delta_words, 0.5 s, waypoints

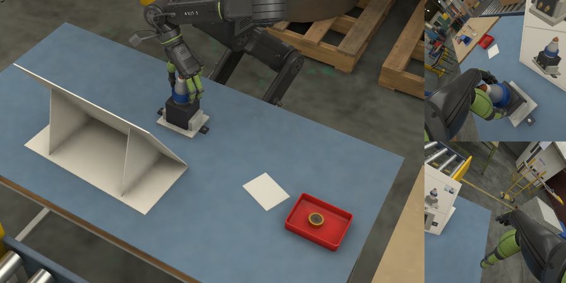R -492 878 1356, 0 100 0, -70 0 -71, 96, tips 15 -12 123, 21 106 124, 4 106 125, -13 107 122, -28 104 102. L -55 1092 1199, 0 100 0, -71 0 70, 64, tips 15 -7 124, 24 -86 125, 7 -86 125, -10 -40 66, -22 -39 59. Base. Camera 2069, 2 73 68, 100 -2 0

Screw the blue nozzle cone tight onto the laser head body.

R right 1 tipaway 0 L right 1 down 1 ccw 1 close 11t500494500i500506500m500505500r500500500l500500500 B500500500
